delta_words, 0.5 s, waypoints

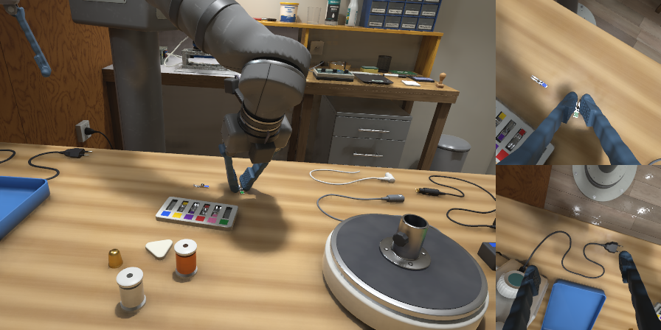R -458 143 641, 0 100 0, 91 0 41, 124. L 1 303 538, -15 89 43, 94 0 34, 5. Camera 319, 2 44 90, 100 -5 0

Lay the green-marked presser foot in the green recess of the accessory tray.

R near 1 L left 6 up 21 near 27 cw 9 close 1
